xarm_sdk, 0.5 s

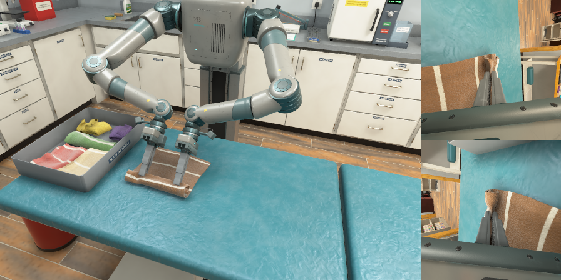R 679 -68 33, 74 0 -68, -68 0 -74, 5. L 683 76 36, 74 1 -68, 68 0 74, 4. Base. Camera 1352 409 724, -79 -25 -56, -32 95 3
right.set_servo_cartesian([679.2, -67.9, 33.3, -132.7, -0.1, -89.9])
right.set_gripper_position(32)
left.set_servo_cartesian([682.9, 75.9, 36.4, 132.5, -0.4, 90.3])
left.set_gripper_position(29)
base.move(0.0, 0.0, 0.0)

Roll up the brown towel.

right.set_servo_cartesian([671.8, -67.2, 29.9, -127.0, 0.3, -89.6])
right.set_gripper_position(36)
left.set_servo_cartesian([674.2, 74.8, 32.0, 126.8, 0.0, 90.3])
left.set_gripper_position(31)
base.move(0.0, -0.1, 0.0)
